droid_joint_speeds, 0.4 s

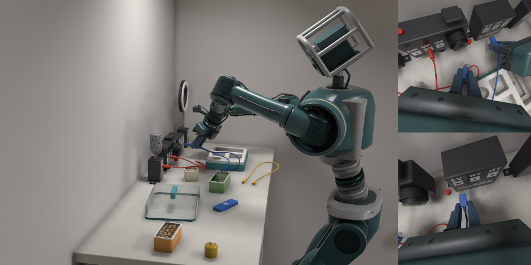R joints 76 36 -80 79 -120 59 34, 657 -179 64, 56 15 -82, 24 -97 -1, 15. L joints 109 4 -120 82 -99 46 66, 580 -59 104, 52 -21 -83, -35 -94 1, 12. Torso joints 404. Base. Camera -260 1767 666, 40 -88 -25, -91 -42 2

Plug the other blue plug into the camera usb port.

[0.00, 0.00, 0.00, -0.01, 0.00, 0.00, 0.00, 1.00, -0.05, -0.05, -0.01, -0.08, -0.01, -0.01, -0.01, 1.00, 0.000, 0.000, 0.000, 0.000]
